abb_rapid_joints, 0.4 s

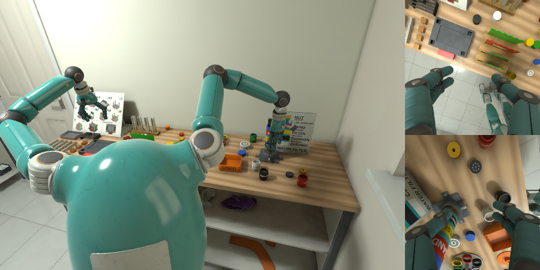R joints 130 40 119 102 63 65 -56, 286 -599 136, 1 -1 -100, -68 74 -1, 74, tips 0 -46 146, 12 45 147, -12 45 147. L joints 102 69 -56 91 -86 99 -53, 546 245 284, 25 -5 -97, -16 -99 1, 70, tips 0 44 145, 12 -43 146, -12 -43 146. Torso joints 461. Base. Camera -528 -148 708, 87 -11 -49, -16 -99 -6
T_ROB_R: MoveAbsJ [130.4,39.8,118.9,102.1,63.1,64.5,-55.5], vmax, fine, tool0;
T_ROB_R: g_MoveTo 73.9;
T_ROB_R: Set_thumb [0.0,-46.1,145.7];
T_ROB_R: Set_index [11.5,45.0,146.9];
T_ROB_R: Set_middle [-11.5,45.0,146.9];
T_ROB_L: MoveAbsJ [102.0,69.0,-56.3,91.2,-86.4,98.9,-52.5], vmax, fine, tool0;
T_ROB_L: g_MoveTo 69.7;
T_ROB_L: Set_thumb [0.0,44.0,145.5];
T_ROB_L: Set_index [11.5,-42.6,146.4];
T_ROB_L: Set_middle [-11.5,-42.8,146.3];
Set_torso [460.5];
Set_base [0.0,0.0,0.0];

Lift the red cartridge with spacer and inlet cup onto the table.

T_ROB_R: MoveAbsJ [127.8,34.2,111.9,95.4,64.4,77.1,-14.6], vmax, fine, tool0;
T_ROB_R: g_MoveTo 74.5;
T_ROB_R: Set_thumb [0.0,-46.3,145.6];
T_ROB_R: Set_index [11.5,45.5,146.8];
T_ROB_R: Set_middle [-11.5,45.4,146.9];
T_ROB_L: MoveAbsJ [102.0,69.1,-56.3,91.2,-86.4,98.8,-52.6], vmax, fine, tool0;
T_ROB_L: g_MoveTo 70.2;
T_ROB_L: Set_thumb [0.0,43.7,145.6];
T_ROB_L: Set_index [11.5,-42.1,146.4];
T_ROB_L: Set_middle [-11.5,-42.3,146.4];
Set_base [0.0,-0.1,0.0];
